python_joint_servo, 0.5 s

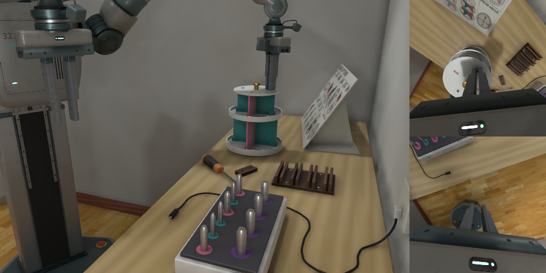R joints 100 24 -84 104 -79 98 -102, 552 -56 272, 0 0 -100, 6 -100 0, 22. L joints 148 29 142 92 0 46 -149, 471 660 233, 0 0 -100, 97 -23 0, 7. Torso joints 672. Base. Camera 1252 -256 456, -74 59 -32, 63 78 -1
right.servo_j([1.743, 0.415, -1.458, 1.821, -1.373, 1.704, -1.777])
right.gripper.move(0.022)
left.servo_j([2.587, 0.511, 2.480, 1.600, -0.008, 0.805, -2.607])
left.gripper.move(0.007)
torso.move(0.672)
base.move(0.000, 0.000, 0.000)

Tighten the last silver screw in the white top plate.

left.servo_j([2.610, 0.541, 2.516, 1.597, -0.089, 0.809, -2.750])
left.gripper.move(0.000)
base.move(0.000, 0.000, -0.001)
